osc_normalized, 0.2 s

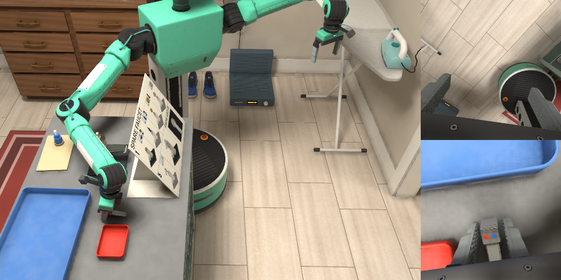R 636 -596 20, -15 -25 -96, -87 50 0, 35. L 510 469 266, 0 0 -100, 0 -100 0, 110. Base. Camera 1519 -688 1187, -61 36 -70, 50 87 1

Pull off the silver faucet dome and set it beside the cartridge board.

[0.009, 0.006, 0.028, 0.000, 0.000, 0.000, 0.36, 0.000, 0.000, 0.000, 0.000, 0.000, 0.000, -1.00, 0.000, 0.000, 0.000]
